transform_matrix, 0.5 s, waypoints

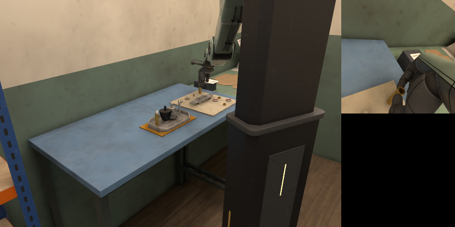R 781 -290 43, 6 13 -99, 89 -45 0, 3, tips 23 40 128, 24 71 130, 8 52 82, -13 48 73. Base. Camera -642 552 593, 83 -37 -40, -42 -91 -2
matrix: 0.449 0.891 0.064 0.781 0.882 -0.454 0.125 -0.290 0.141 0.000 -0.990 0.043; gripper: 0.003; thumb: 0.023 0.040 0.128; index: 0.024 0.071 0.130; middle: 0.008 0.052 0.082; ring: -0.013 0.048 0.073
base: 0.000 0.000 0.000

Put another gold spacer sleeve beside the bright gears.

matrix: 0.449 0.891 0.062 0.774 0.882 -0.454 0.127 -0.283 0.141 -0.002 -0.990 0.087; gripper: 0.000; thumb: 0.023 0.050 0.124; index: 0.026 0.060 0.125; middle: 0.008 0.053 0.076; ring: -0.013 0.050 0.068
base: 0.000 0.000 -0.001
